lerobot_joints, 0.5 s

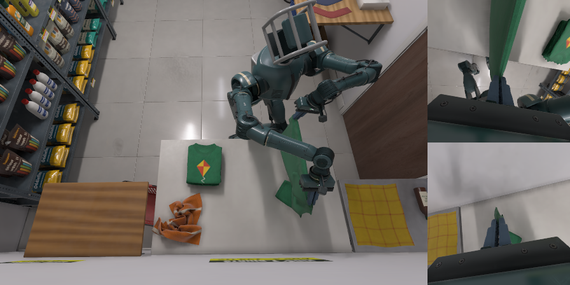R joints 122 30 -107 64 -95 83 -121, 651 -280 263, 51 -27 -82, -47 -88 0, 4. L joints 119 5 -78 87 126 -91 63, 313 -101 261, -12 -23 -97, -44 -86 26, 3. Torso joints 267. Base. Camera 605 -670 1182, -36 17 -92, 47 88 -2
{"right_j1.pos": 122.1, "right_j2.pos": 29.8, "right_j3.pos": -107.5, "right_j4.pos": 64.3, "right_j5.pos": -95.4, "right_j6.pos": 83.4, "right_j7.pos": -120.7, "right_grip.pos": 4, "left_j1.pos": 119.2, "left_j2.pos": 4.6, "left_j3.pos": -77.6, "left_j4.pos": 87.1, "left_j5.pos": 126.4, "left_j6.pos": -91.2, "left_j7.pos": 63.3, "left_grip.pos": 3, "t1.pos": 266.8, "forward.pos": 0.0, "left.pos": 0.0, "turn_left.pos": 0.0}

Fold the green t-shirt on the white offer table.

{"right_j1.pos": 124.0, "right_j2.pos": 35.3, "right_j3.pos": -107.5, "right_j4.pos": 68.8, "right_j5.pos": -95.8, "right_j6.pos": 84.0, "right_j7.pos": -121.9, "right_grip.pos": 0, "left_j1.pos": 120.3, "left_j2.pos": 0.0, "left_j3.pos": -76.6, "left_j4.pos": 84.3, "left_j5.pos": 126.6, "left_j6.pos": -90.3, "left_j7.pos": 65.3, "left_grip.pos": 0, "t1.pos": 266.8, "forward.pos": 0.0, "left.pos": 0.0, "turn_left.pos": 0.0}
